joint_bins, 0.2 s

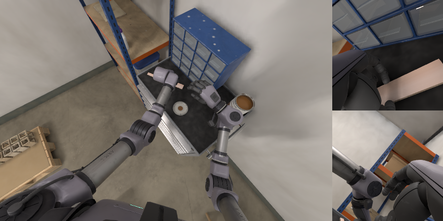R joints 12 2 88 -90 58 98, 547 -43 1144, 47 70 -54, 27 48 84, 37, tips 15 21 124, 23 72 125, 5 73 125, -13 73 122, -34 73 109. L joints 41 -16 50 -13 -56 8, 695 100 965, -2 -6 -100, -100 6 1, 17, tips 15 -24 108, 23 -67 109, 5 -45 63, -12 -42 56, -28 -39 51. Torso joints 582. Base. Camera 214 13 1669, 35 9 -93, 24 -97 0

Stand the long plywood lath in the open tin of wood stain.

138 118 103 138 126 99 96 128 128 128 128 128 128 128 128 128 128 128 128 128 128 128 128 134 143 156 111 118 4 128 128 128 128 128 128 128 128 128 128 128 128 128 128 128 128 128 128 128
